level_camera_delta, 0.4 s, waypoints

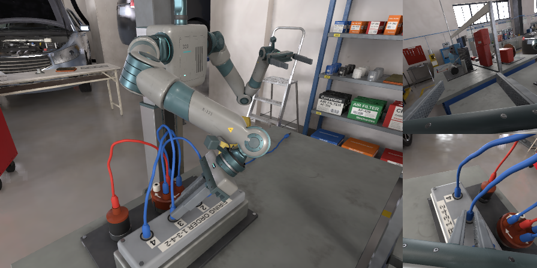R -60 436 460, -71 70 -12, -19 -2 98, 16. L 461 194 1172, 35 7 -93, -93 10 -35, 128. Base. Camera 573, 0 44 90, 100 -1 0

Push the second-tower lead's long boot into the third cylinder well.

R500500500500500500515 L500500500 B500500500
